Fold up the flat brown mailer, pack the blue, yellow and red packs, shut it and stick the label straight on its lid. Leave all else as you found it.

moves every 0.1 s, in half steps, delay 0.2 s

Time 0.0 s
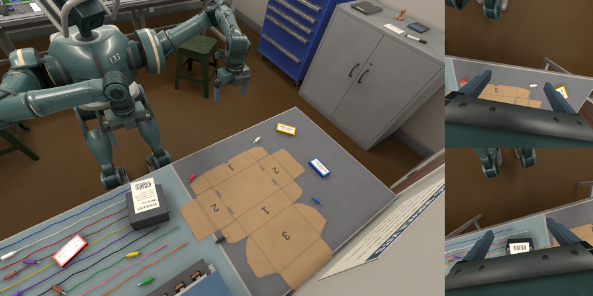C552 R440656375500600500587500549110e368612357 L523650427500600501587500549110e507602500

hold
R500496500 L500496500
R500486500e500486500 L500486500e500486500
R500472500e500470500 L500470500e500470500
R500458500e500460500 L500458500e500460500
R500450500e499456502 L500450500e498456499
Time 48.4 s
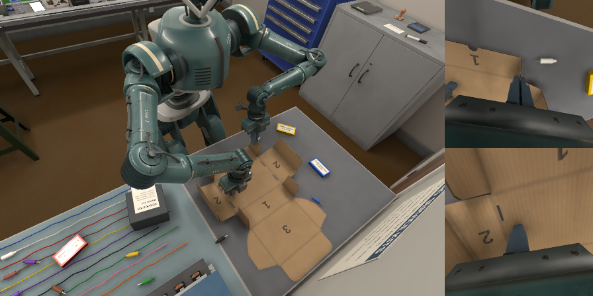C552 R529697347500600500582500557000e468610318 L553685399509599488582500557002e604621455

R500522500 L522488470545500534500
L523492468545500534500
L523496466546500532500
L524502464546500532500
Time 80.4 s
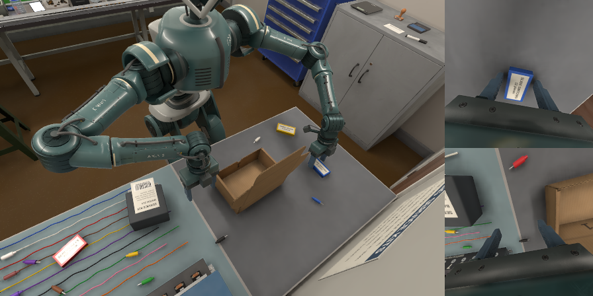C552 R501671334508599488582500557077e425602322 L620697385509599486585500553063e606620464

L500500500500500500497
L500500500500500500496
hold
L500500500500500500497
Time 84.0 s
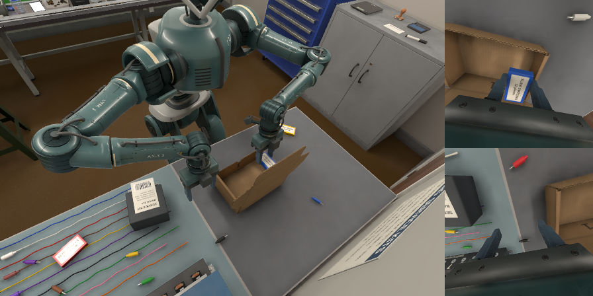C552 R501671334508599488582500557077e425602322 L557675371510599487581499558046e597610437

hold
hold
L507530492
L512560485
L511574487
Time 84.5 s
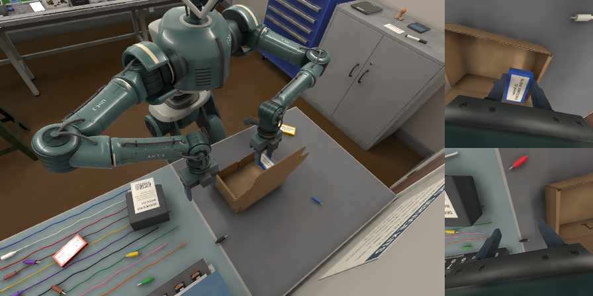C552 R501671334508599488582500557077e425602322 L556675371510599486582500558046e597612437

L505572491e490534492
L501558496e494526498
L503542499e494522498
L502528501500498500500e496514499
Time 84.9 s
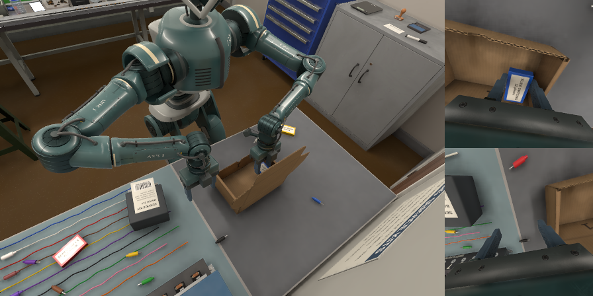C552 R501671334508599488582500557077e425602322 L558691369510599487582499558046e595619435

L500518500500498500508
L500508500
L500504500
hold
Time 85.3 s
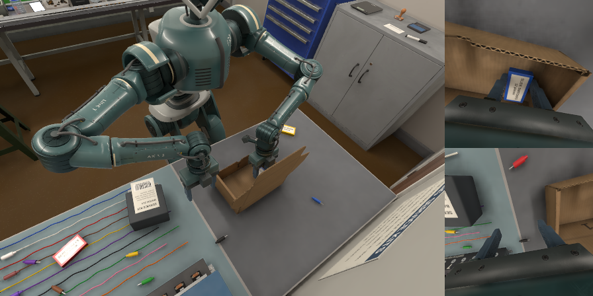C552 R501671334508599488582500557077e425602322 L558697369510599487581499559054e594622435

hold
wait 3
L500498500
hold
hold
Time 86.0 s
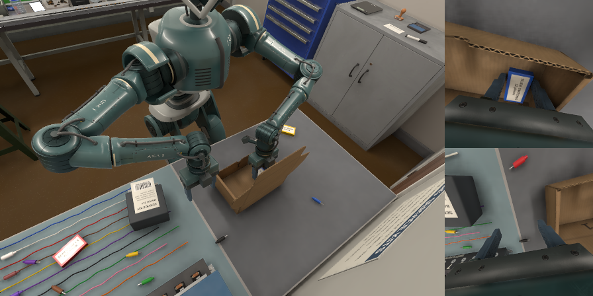C552 R501671334508599488582500557077e425602322 L558697369510599487581499559054e594622435

hold
L492444497
L487392500
L494384523500496500500e518436515
L509408557500488500500e530442541
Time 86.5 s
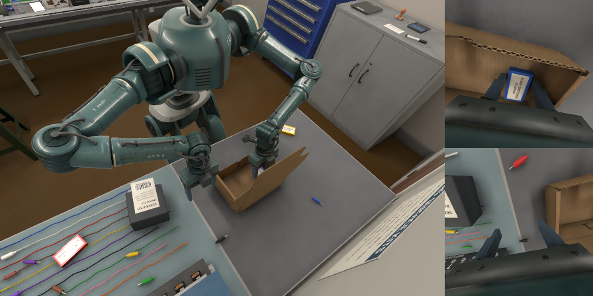C552 R501671334508599488582500557077e425602322 L558692368510599487581500559054e594620435

L534448587500478500500
L554482607500470500508
L563500617500466500500
L565508620502466501500
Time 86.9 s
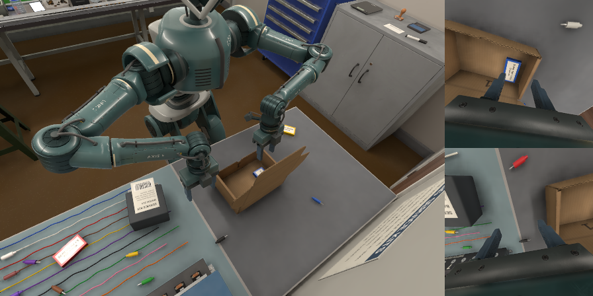C552 R501671334508599488582500557077e425603322 L562672382512598487574500568054e603608450

L565510620502466501500e524496632
L565508620500464500500
L565506620500466500500
L562508615502468501500
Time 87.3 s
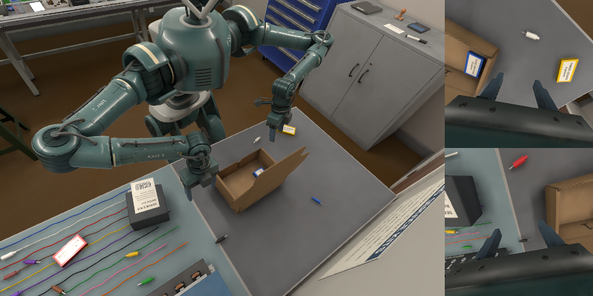C552 R501671334508599488582500557077e425602322 L576673407515598490554500584062e609608479

L551506593502472501500
L535504566502480501500
L522502540503490499500
L510500519501494498500
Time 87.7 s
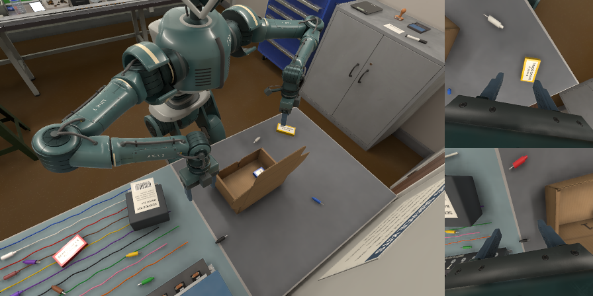C552 R501671334508599488582500557077e425602322 L588674429516599494534500594062e605609504

L504500506
hold
hold
hold
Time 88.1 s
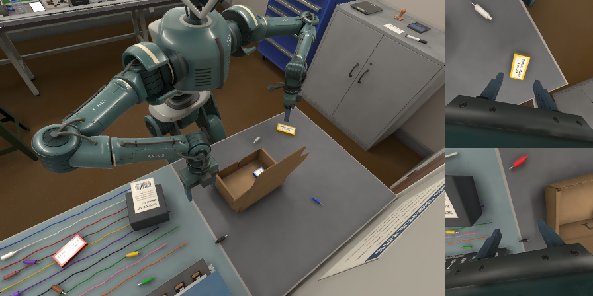C552 R501671334508599488583500557077e425602322 L590674433517598495530500595062e604609507

L500534500e503502492
L500566500e503516491
L500578500e503528486
L499576502500498500500e503528486
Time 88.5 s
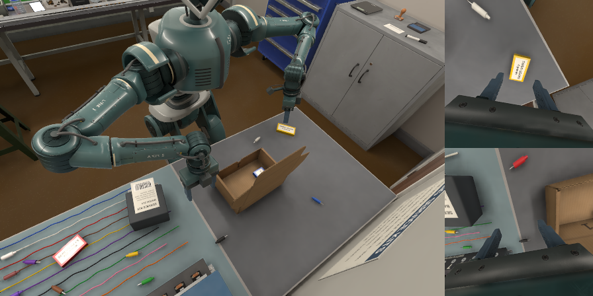C552 R501671334508599488582500557077e425602322 L590681433517598495530500595062e604610505

L498562499
L498544499
L500528500
L500518500
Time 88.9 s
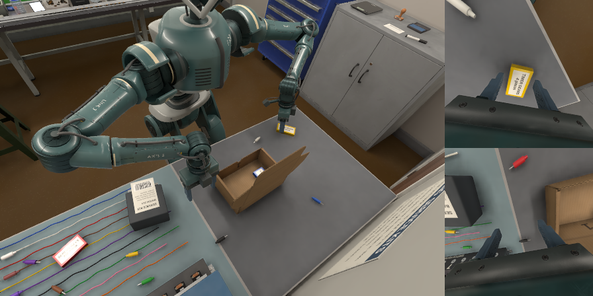C552 R501671334508599488582500557077e425602322 L590695433517598495529499596062e605616502

L500508500
hold
hold
L500500500500500500497
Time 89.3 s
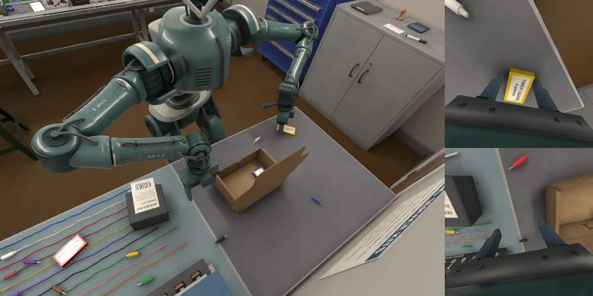C552 R501671334508599488582500557077e425602322 L590697433517598495529500596062e605617502

L500500500500500500496
hold
L500500500500500500497
hold
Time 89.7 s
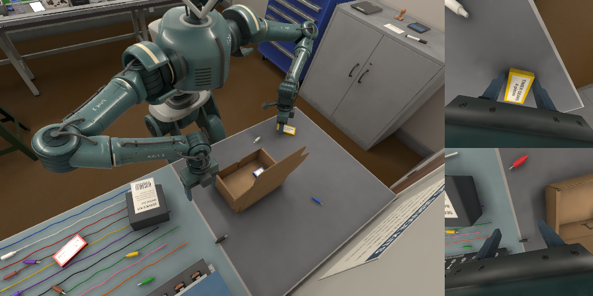C552 R501671334508599488582500557077e425602322 L590697433517598495529500596058e605617502

L500500500500500500497
hold
L500500500500500500497
hold
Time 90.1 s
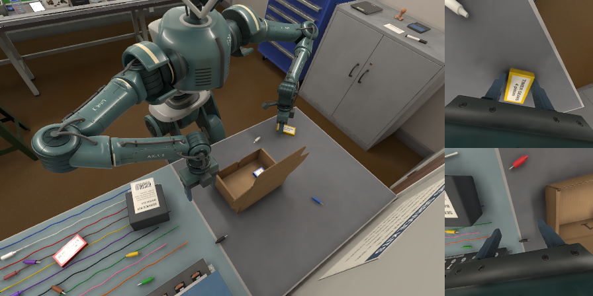C552 R501671334508599488582500557077e425602322 L590697433517598495529500596052e605617502

L500500500500500500497
hold
L500500500500500500497
hold
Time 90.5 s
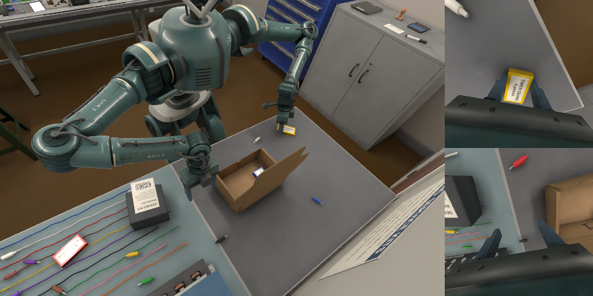C552 R501671334508599488582500557077e425602322 L590697433517598495529500596046e605617502

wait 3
L500482500
L500460500
L498424495500502500500
L490400486500504500500
L470410459500510500500e515464459
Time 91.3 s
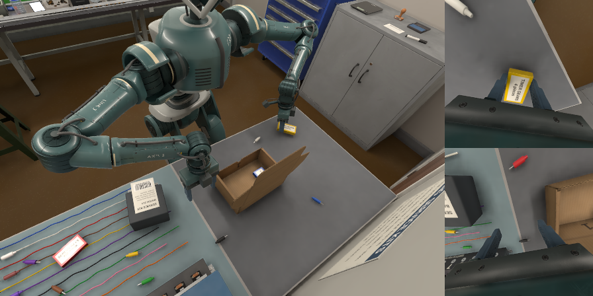C552 R501671334508599488582500557077e425602322 L590691433517598495530500595046e604614504

L449436430502516501500
L437466411502520501500
L431490404500522500500
L430500402500522500500e503506365
